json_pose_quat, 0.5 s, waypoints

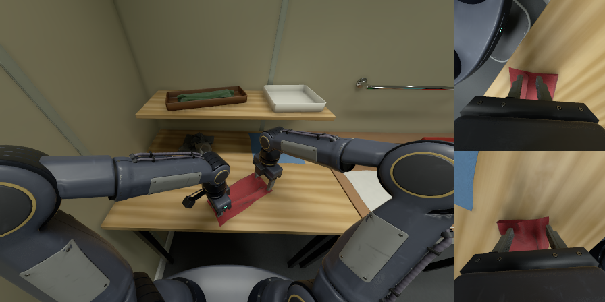R 440 -152 29, -1 0 -100, -86 -51 1, 67. L 318 35 30, 0 0 -100, 84 54 0, 28. Base. Head 0 42. Camera 56 0 549, 74 0 -67, 0 -100 0
{"right": {"position": [0.440, -0.152, 0.029], "rotation": [0.003, 0.868, -0.497, -0.002], "gripper": 0.067}, "left": {"position": [0.318, 0.035, 0.030], "rotation": [0.001, 0.480, 0.877, 0.000], "gripper": 0.028}, "base": [0.000, 0.000, 0.000], "head": [-0.001, 0.735]}

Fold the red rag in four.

{"right": {"position": [0.440, -0.152, 0.010], "rotation": [0.002, 0.867, -0.499, -0.002]}, "left": {"position": [0.317, 0.034, 0.011], "rotation": [0.002, 0.481, 0.877, -0.001]}, "head": [-0.001, 0.736]}
